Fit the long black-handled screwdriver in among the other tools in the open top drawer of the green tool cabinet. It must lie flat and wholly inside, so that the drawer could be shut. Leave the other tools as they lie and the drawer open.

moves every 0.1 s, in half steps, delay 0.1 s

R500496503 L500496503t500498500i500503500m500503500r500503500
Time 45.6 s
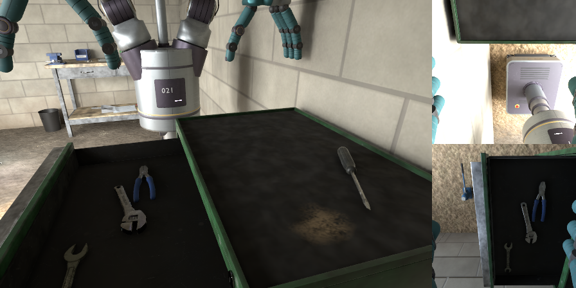C524 R415519411500600500596500527202t500381732i537616735m500616735r463616735e378393510 L545523491500600501403500474202t500620732i537383734m500383734r463383734e532374584

R500496503 Lt500508495
Lt500507496i500513504m500513504r500513504
Lt500504497i500513504m500513504r500513504
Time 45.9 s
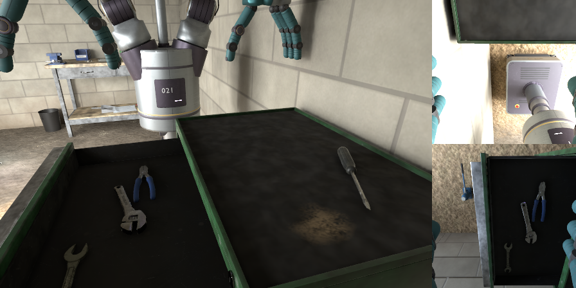C524 R415519411500600500596500527202t500381732i537616735m500616735r463616735e378393510 L545523491500600501403500474202t500621730i537386735m500386735r463386735e532374584

Lt500499500i500513504m500513504r500513504
Li500513503m500513503r500513503
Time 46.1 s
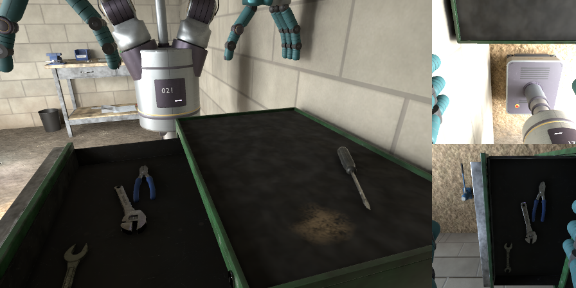C524 R415519411500600500596500527202t500381732i537616735m500616735r463616735e378393510 L545523491500600501403500474200t500624728i537396738m500396738r463396738e532374584

Lt500497501i500513503m500513503r500513503
Lt500497501i500513503m500513503r500513503
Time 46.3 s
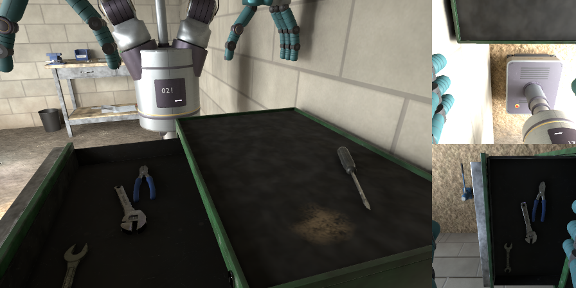C524 R415519411500600500596500527202t500381732i537616735m500616735r463616735e378393510 L545523491500600501403500474192t500623729i537402740m500402740r463402740e532374584

Lt500496501i500513502m500513502r500513502
Lt500496501i500513502m500513502r500513502
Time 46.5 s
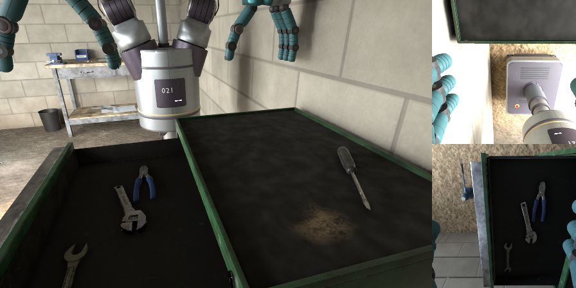C524 R415519411500600500596500527202t500381732i537616735m500616735r463616735e378393510 L545523491500600501403500474185t500621730i537409741m500409741r463409741e532374584

Lt500495501i500513501m500513501r500513501
Lt500495501i500513501m500513501r500513501
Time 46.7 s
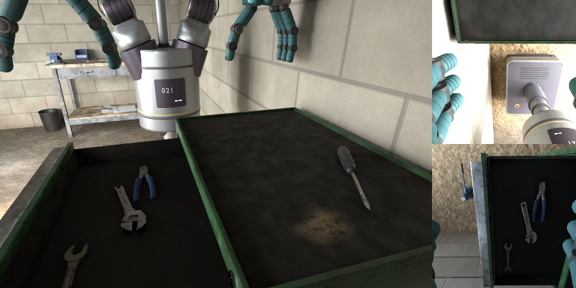C524 R415519411500600500596500527202t500381732i537616735m500616735r463616735e378393510 L545523491500600501403500474172t500619730i537418742m500418742r463418742e532374584

Lt500494502i500513501m500513501r500513501
Lt500494501i500513500m500513500r500513500
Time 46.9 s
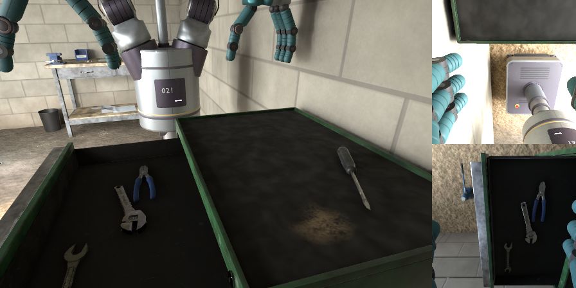C524 R415519411500600500596500527202t500381732i537616735m500616735r463616735e378393510 L545523491500600501403500474164t500616731i537424743m500424743r463424743e532374584

Lt500494501i500513500m500513500r500513500
Lt500494501i500513500m500513500r500513500
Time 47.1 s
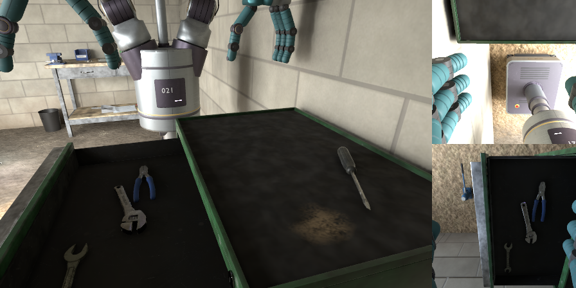C524 R415519411500600500596500527202t500381732i537616735m500616735r463616735e378393510 L545523491500600501403500474153t500613732i537432743m500432743r463432743e532374584

L498494504t500493501i500513499m500513499r500513499
Lt500491501i500513499m500513499r500513499
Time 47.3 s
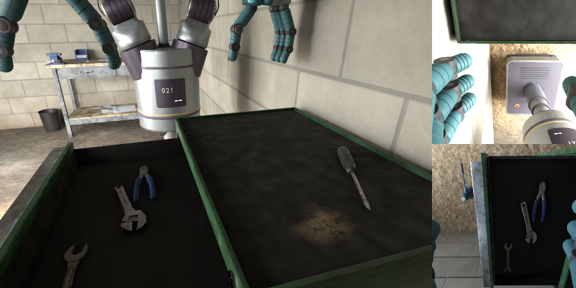C524 R415519411500600500596500527202t500381732i537616735m500616735r463616735e378393510 L545523491500600501403500474140t500609732i537441743m500441743r463441743e532374584

Lt500491501i500513499m500513499r500513499
Lt500490500i500513498m500513498r500513498
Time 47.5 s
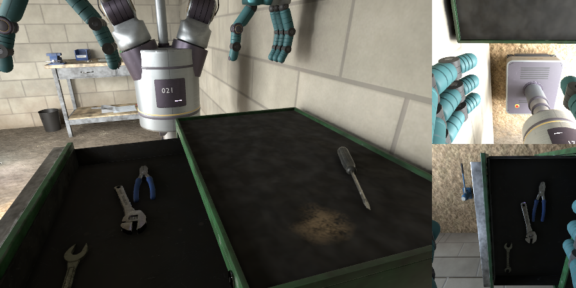C524 R415519411500600500596500527202t500381732i537616735m500616735r463616735e378393510 L545523492500600501403500474130t500606733i537448742m500448742r463448742e532374584

Lt500490500i500513498m500513498r500513498
R499498506 L499498498t500490500i500513498m500513498r500513498
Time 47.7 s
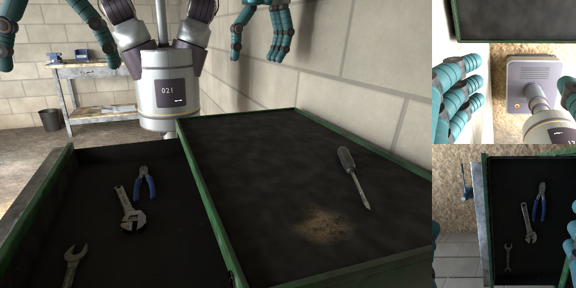C524 R415519411500600500596500527202t500381732i537616735m500616735r463616735e378393510 L545523492500600501403500474113t500598733i537457741m500457741r463457741e532374584

R494496521 L499502483498504501500t500490499i500513497m500513497r500513497
R489496540 L498506463498510504500t500490499i500513497m500513497r500513497
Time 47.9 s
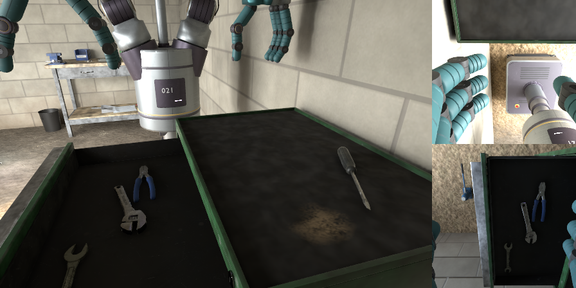C524 R415519411500600500596500527202t500381732i537616735m500616735r463616735e378393510 L545523491500600501403500474103t500594733i537463740m500463740r463463740e532374584

R483496561 L495510444500526503500t500492499i500512497m500512497r500512497
R480496576 L494510433500544503500i500512496m500512496r500512496
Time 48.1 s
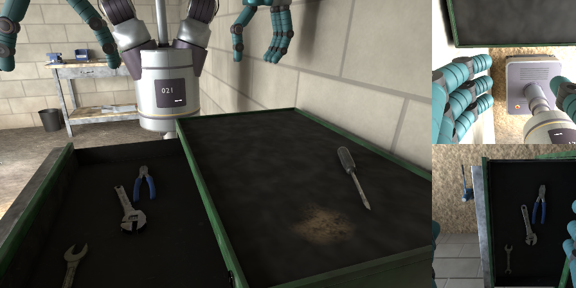C524 R413519416500600500596500527202t500381732i537616735m500616735r463616735e375389516 L545524486498600500402498480086t500586732i537473738m500473738r463473738e533377577

R476496584 L493510435500554503500i500512496m500512496r500512496
R476494587 L497508443498560504500i500512496m500512496r500512496
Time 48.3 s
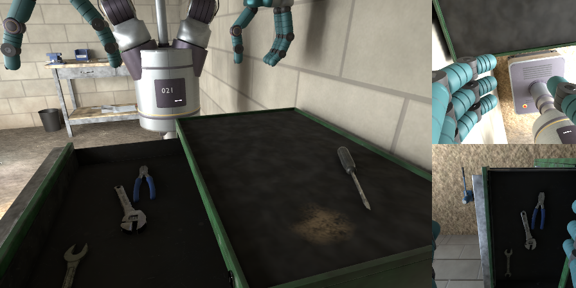C524 R411519425500600499596501527202t500381732i537616735m500616735r463616735e372384523 L544526478497600502400497499076t500584732i537480736m500480736r463480736e534381570

R476494587 L496506449498562504500i500512495m500512495r500512495
R476494584 L498506450497562503500i500512495m500512495r500512495
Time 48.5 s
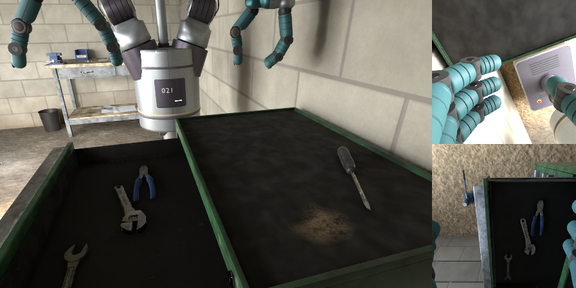C524 R409519434500600498596501527202t500381732i537616735m500616735r463616735e369380530 L544527472495600503403494523069t500583732i537487734m500487734r463487734e536385564

R476496584 L498508450497560503500i500511495m500511495r500511495
R475498586 L498510450498560504500i500509495m500509495r500509495
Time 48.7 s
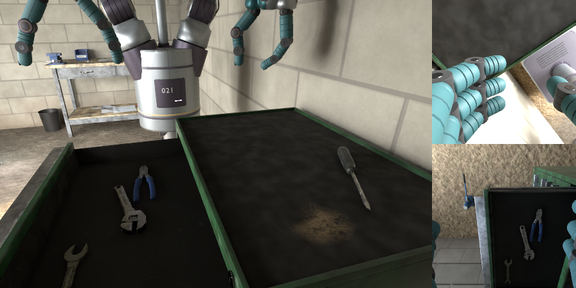C524 R406519443500600498596501527202t500381732i537616735m500616735r463616735e366376537 L543528466494600505411493545061t500583732i537494730m500494730r463494730e538389559

R477498582 L498510450500560503500i500506496m500506496r500506496
R480496576 L498508450500560503500i500504497m500504497r500504497
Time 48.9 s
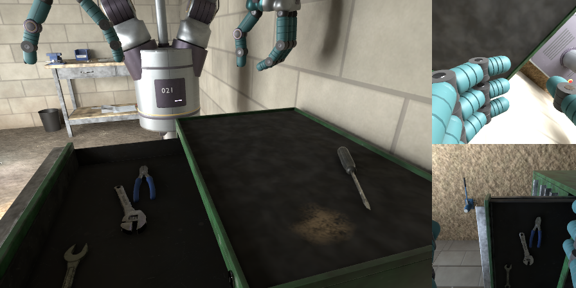C524 R403519452500600498596501527202t500381732i537616735m500616735r463616735e363374544 L543529460493600507425491565056t500583732i537500727m500500727r463500727e539394553

R483496561 L498508450501560502500i500503497m500503497r500503497
R488496541 L498510450500560500500i500503497m500503497r500503497
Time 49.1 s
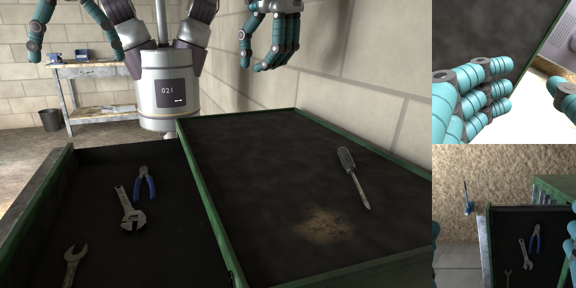C524 R402519458500600498596500527202t500381732i537616735m500616735r463616735e362373547 L543530456494599509437489577054t500583732i537501726m500501726r463501726e540396551

R494496521 L498512450500560500500i500503497m500503497r500503497
L498512450500560500500i500503497m500503497r500503497
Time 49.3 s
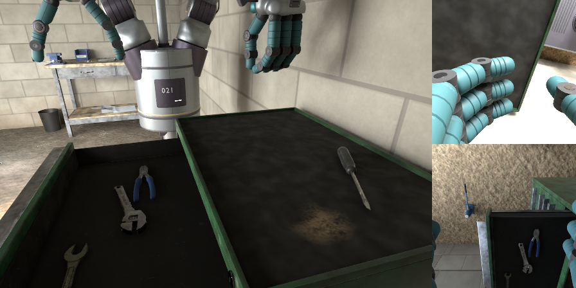C524 R401519463500600498596500527202t500381732i537616735m500616735r463616735e360371551 L543531450495599511457488590052t500583732i537503724m500503724r463503724e540402545

L499512449502560499500i500503497m500503497r500503497e498558447
L500510450502560499500
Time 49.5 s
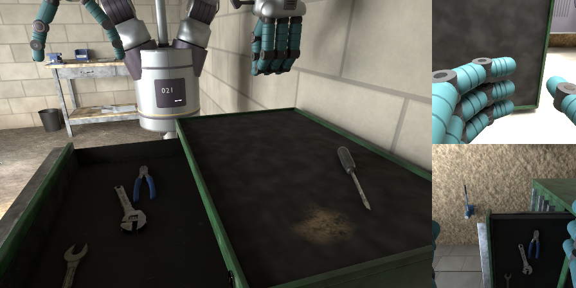C524 R400518464500600499596500527202t500381732i537616735m500616735r463616735e360371551 L542533445497599513480487597051t500583732i537505722m500505722r463505722e540407539

L499510452502560499500
L499510452500560497500
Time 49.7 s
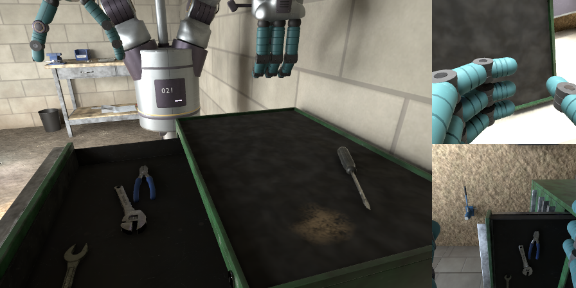C524 R400519464500600500596500527202t500381732i537616735m500616735r463616735e360372551 L543535437500599515509485598049t500583732i537506720m500506721r463506721e539416531

L500512453502560496500
L500514453502560496500
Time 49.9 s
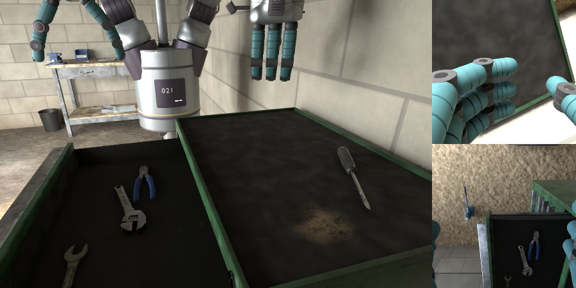C524 R400518464500600500596500527202t500381732i537616735m500616735r463616735e360372551 L543536432504599516532484593049t500583732i537506720m500506720r463506720e536422526

L502516452501560494500
L503514453499562496500
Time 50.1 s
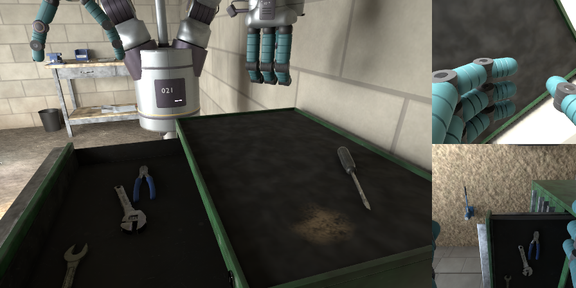C524 R400519464500600500596500527202t500381732i537616735m500616735r463616735e360372551 L543538427508598516553482583049t500583732i537506720m500506720r463506720e534427521

L503512453499562496500
L506514454498560494500
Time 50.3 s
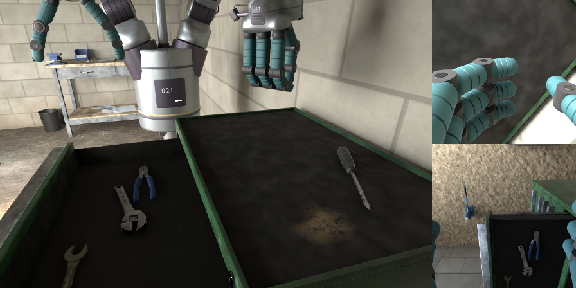C524 R400519464500600500596500527202t500381732i537616735m500616735r463616735e360372551 L543540422511598515567481572049t500583732i537506720m500506720r463506720e533429520

L506516454498560494500
L507516455498562494500
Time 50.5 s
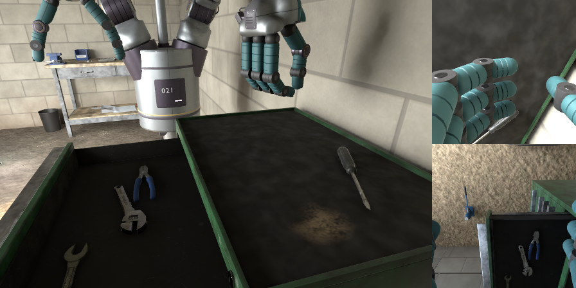C524 R400518464500600500596500527202t500381732i537616735m500616735r463616735e360372551 L544541417515598512581480555049t500583732i537506720m500506720r463506720e530433517

L510518458498562494500
L512518459498562494500
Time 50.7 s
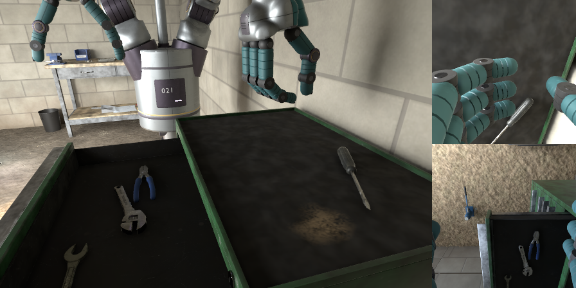C524 R400519464500600500596500527202t500381732i537616735m500616735r463616735e360372551 L545544411520598508594479528049t500583732i537506720m500506720r463506720e529438514

L515518459496560493500
L517520460495560494500
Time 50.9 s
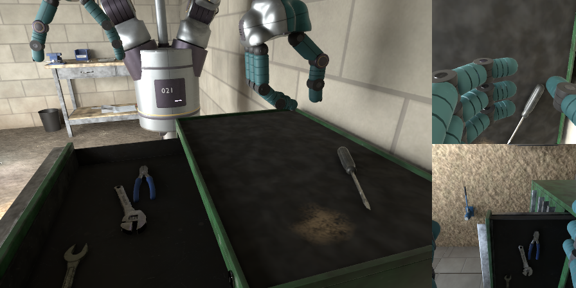C524 R400519464500600500596500527202t500381732i537616735m500616735r463616735e360372551 L547547406523597503597477505049t500583732i537506720m500506720r463506720e528440513

L521526459496562495500e523526502
L530532457495558497500
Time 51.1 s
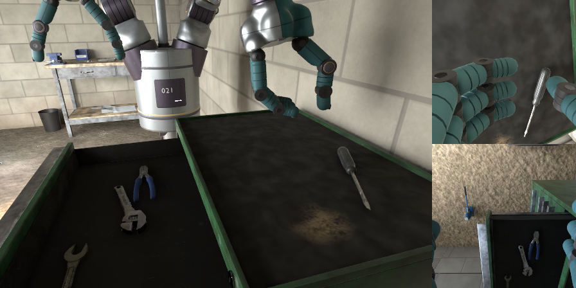C524 R400519464500600500596500527202t500381732i537616735m500616735r463616735e360372551 L548549402524597499596476488049t500583732i537506720m500506720r463506720e529440513

L541544456495544497500
L549548459493530495500
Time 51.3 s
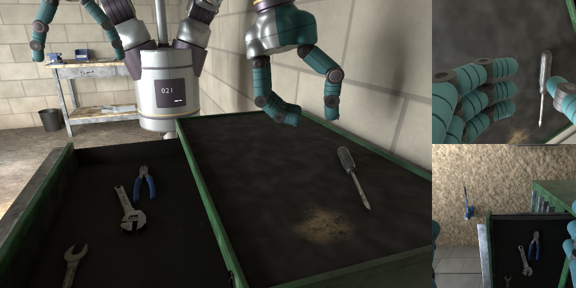C524 R400519464500600500596500527202t500381732i537616735m500616735r463616735e360372551 L551553397524597493591475466049t500583732i537506720m500506720r463506720e532444513

L545542470493514495500
L534526485
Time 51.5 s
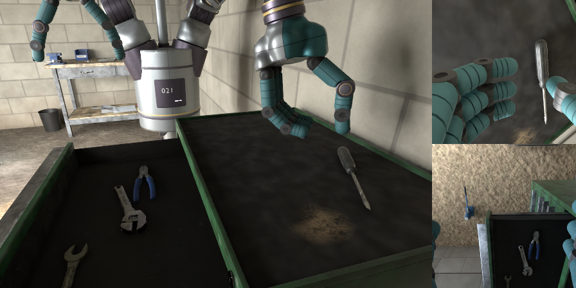C524 R400519464500600500596500527202t500381732i537616735m500616735r463616735e360372551 L556559392524597490586474456049t500583732i537506720m500506720r463506720e532451511

L517510496493498495500
hold
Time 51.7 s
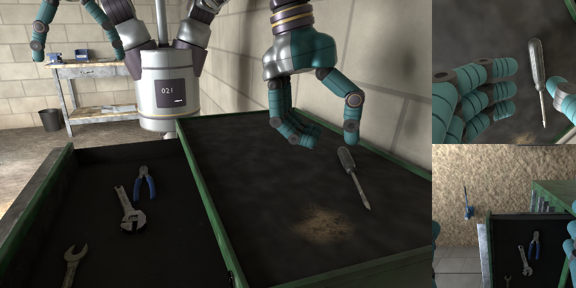C524 R400519463500600500596500527202t500381732i537616735m500616735r463616735e360372551 L561563390525596488585473455049t500583732i537506720m500506720r463506720e532455510

L500494503496500498500
hold
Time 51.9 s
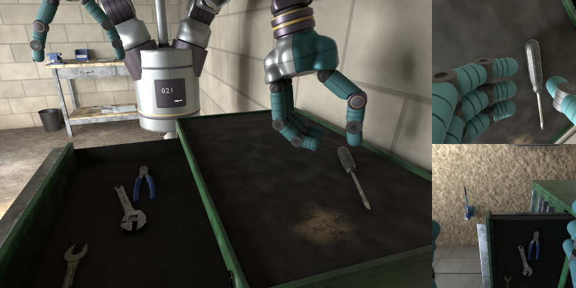C524 R400518464500600500596500527202t500381732i537616735m500616735r463616735e360372551 L561563390526596487585471455049t500583732i537506720m500506720r463506720e533454510

hold
hold
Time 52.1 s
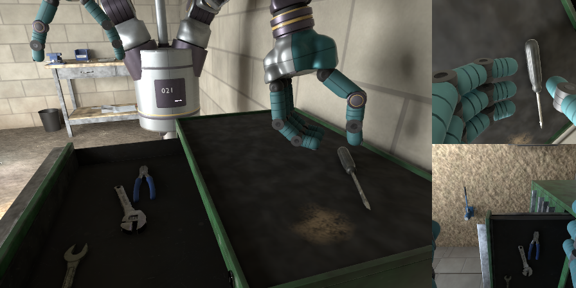C524 R400518464500600500596500527202t500381732i537616735m500616735r463616735e360372551 L561563390526596487584471455049t500583732i537506720m500506720r463506720e533454511

hold
R499494506
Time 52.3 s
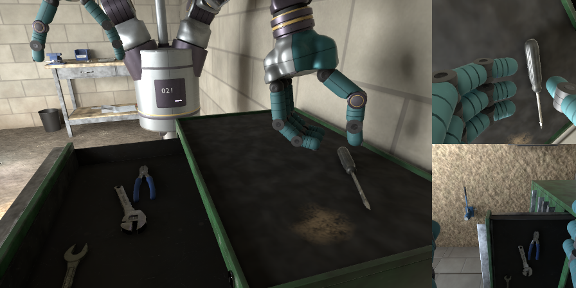C524 R400519464500600500596500527202t500381732i537616735m500616735r463616735e360372551 L561563390526596487585471455049t500583732i537506720m500506720r463506720e533454511

hold
hold
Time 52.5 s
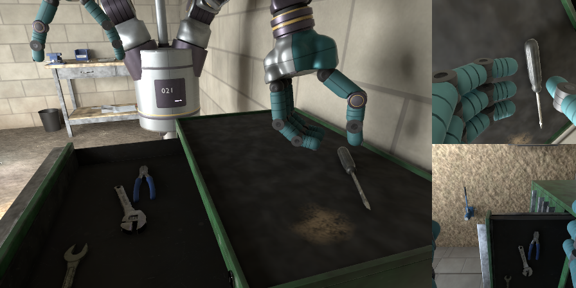C524 R400518464500600500596500527202t500381732i537616735m500616735r463616735e360371551 L561563390526596487585471455049t500583732i537506720m500506720r463506720e533454511

hold
L513508503500496500500
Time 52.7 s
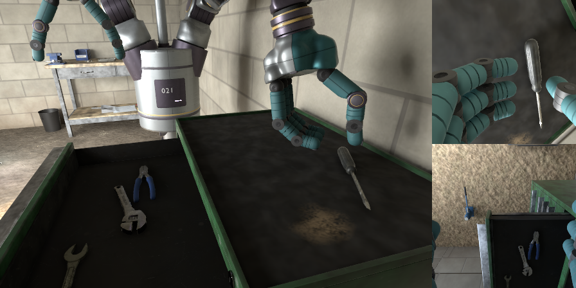C524 R400518464500600500596500527202t500381732i537616735m500616735r463616735e360371551 L561563390526596487585471455049t500583732i537506720m500506720r463506720e533454511

L524518504500492500500
L528530503500492500500
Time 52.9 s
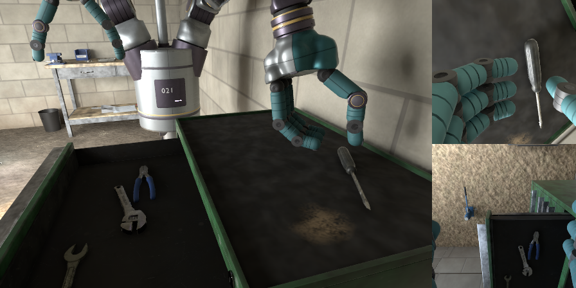C524 R400518464500600500596500527202t500381732i537616735m500616735r463616735e360371551 L563564389526596487585471457049t500583732i537506720m500506720r463506720e533457510

L527534498499492498500
L522538498
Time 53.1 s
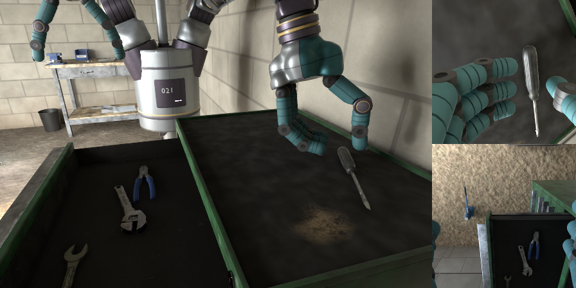C524 R400518464500600500596500527202t500381732i537616735m500616735r463616735e360371551 L566568389526596489587471460049t500583732i537506720m500506720r463506720e532462508

R500496503 L516536497
L510526500
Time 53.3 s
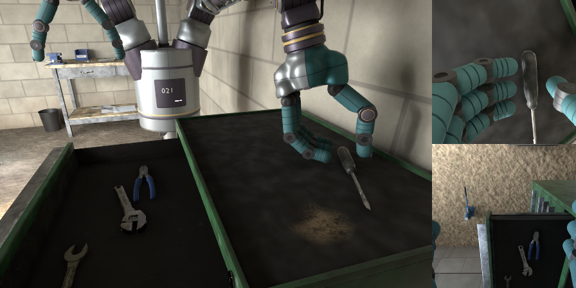C524 R400518464500600500596500527202t500381732i537616735m500616735r463616735e360371551 L568571389526596489587471461049t500583732i537506720m500506720r463506720e531465508

L506514501
Li500498501m500498501r500497501
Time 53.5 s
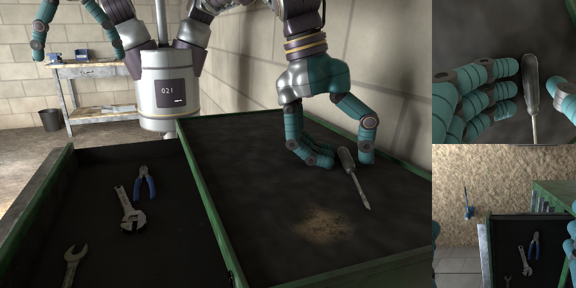C524 R400518464500600500596500527202t500381732i537616735m500616735r463616735e360371551 L569574388527596489587471461047t500583732i537508719m500508719r463508719e531468507

L503510503500500500500i500496502m500496502r500496502
Li500494504m500494504r500494504
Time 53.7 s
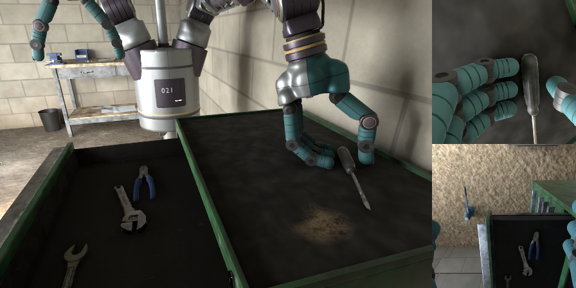C524 R400518464500600500596500527202t500381732i537616735m500616735r463616735e360371551 L569574388527596488587470461047t500583732i537508719m500508719r463508719e530468507

Li500493505m500492505r500493505
Lt500481500i500495504m500495504r500495504
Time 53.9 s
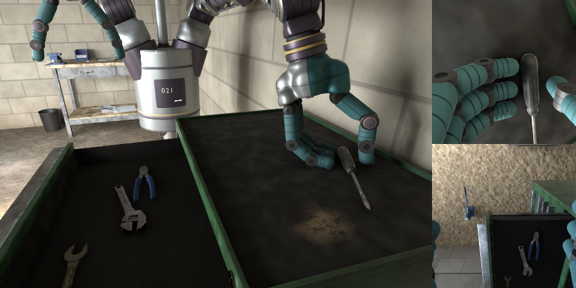C524 R400518464500600500596500527202t500381732i537616735m500616735r463616735e360372551 L569574388527596488587470461048t500583732i537507719m500507719r463507719e530468507

Lt500478500i500498501m500498501r500498501
Lt500478500i500500501m500500501r500500501
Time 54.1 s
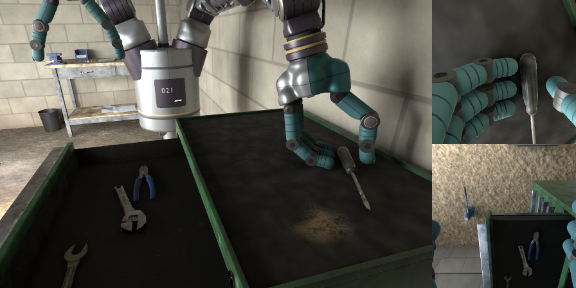C524 R400518464500600500596500527202t500381732i537616735m500616735r463616735e360372551 L569574388527595488587470461046t500581732i537506720m500506720r463506720e530468507

Lt500482500i500509493m500510493r500510493
Lt500483500i500509494
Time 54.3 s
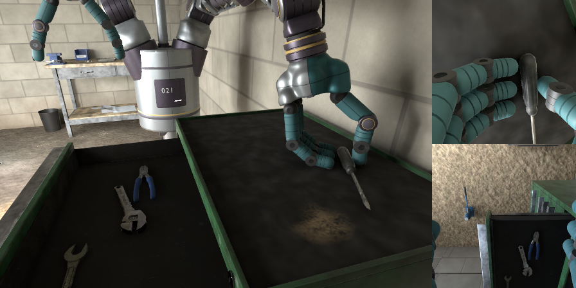C524 R400518464500600500596500527202t500381732i537616735m500616735r463616735e360372551 L569574388527596488587470461027t500563732i537508719m500508719r463508719e530468507

Lt500484500
Lt500485499i500504497m500505496r500504497
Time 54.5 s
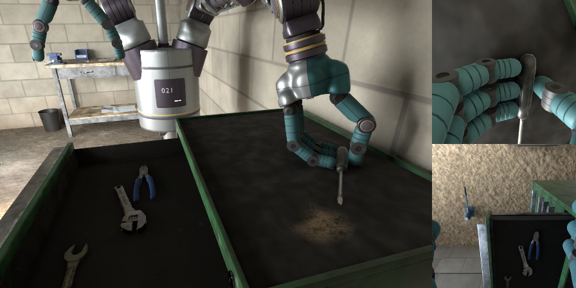C524 R400518464500600500596500527202t500381732i537616735m500616735r463616735e360372551 L570575388528595488587469461017t500558732i537514714m500513715r463514715e530468507

Lt500485500i500505497m500505497r500505496
Lt500485499i500506496r500506495
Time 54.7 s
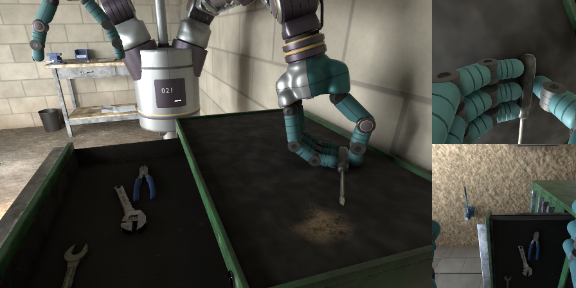C524 R400518464500600500596500527202t500381732i537616735m500616735r463616735e360372551 L570575388529595488587469462016t500558733i537514714m500514714r463514714e530467507

Li500506495r500507495
Lr500507495
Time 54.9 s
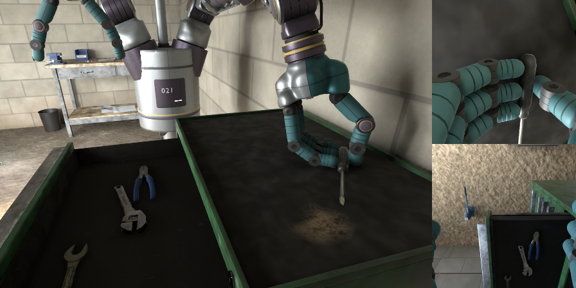C524 R400518464500600500596500527202t500381732i537616735m500616735r463616735e360372551 L569574388529595488587468462015t500558734i537515714m500515714r463514714e530467507

Li500505496m500503498r500507495
hold
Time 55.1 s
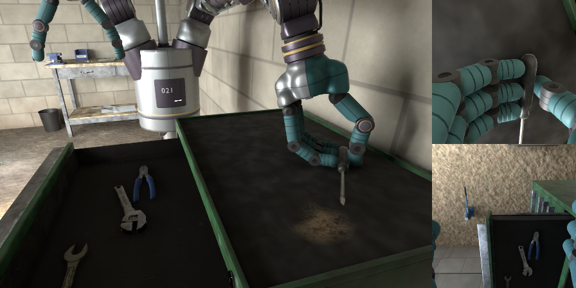C524 R400518464500600500596500527202t500381732i537616735m500616735r463616735e360372551 L569575388529595488587468462015t500558734i537516712m500515713r463515713e530467507

L499506506
L499494506
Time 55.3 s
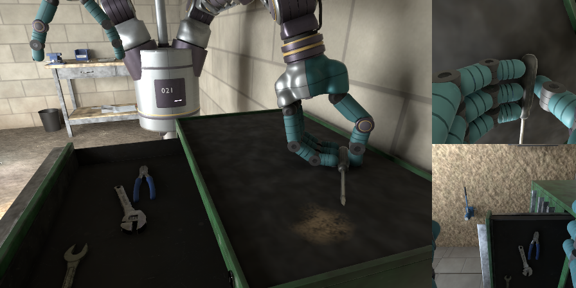C524 R400518464500600500596500527202t500381732i537616735m500616735r463616735e360372551 L569575388529595488587468462015t500558734i537516712m500516713r463516713e530467507

L499478506
L493456504
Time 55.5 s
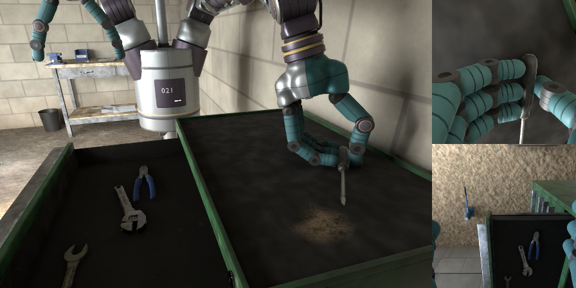C524 R400518464500600500596500527202t500381732i537616735m500616735r463616735e360372551 L569574388529595488587469462015t500558734i537516712m500516713r463516713e530467507

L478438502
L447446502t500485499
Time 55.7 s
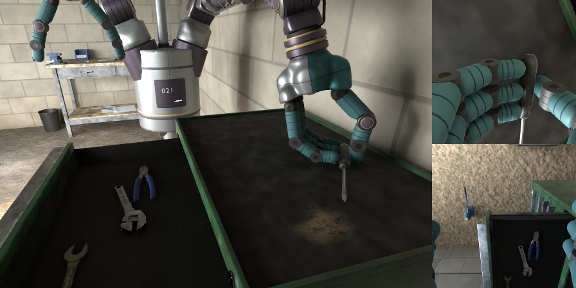C524 R400518464500600500596500527202t500381732i537616735m500616735r463616735e360372551 L569571388527595488587470461014t500558734i537516712m500516713r463516713e530465507

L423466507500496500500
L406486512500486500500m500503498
